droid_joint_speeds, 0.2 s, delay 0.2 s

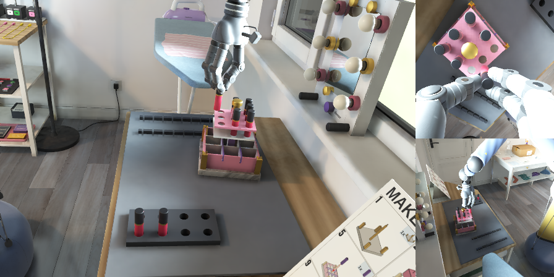R joints -16 137 -30 94 -42 43 -65, 520 -857 1009, -9 1 -100, -98 17 9, 6, tips 0 -15 177, 15 14 179, -15 13 178. Torso joints 608. Base. Camera -219 -1343 1337, 71 49 -50, 61 -78 11

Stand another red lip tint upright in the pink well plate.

[-0.04, -0.03, 0.03, 0.00, 0.03, -0.03, -0.01, 1.00, 0.000, 0.007, -0.005, 0.000, -0.005, -0.001, 0.000, -0.005, -0.002, 0.000, 0.000, 0.000, 0.00]
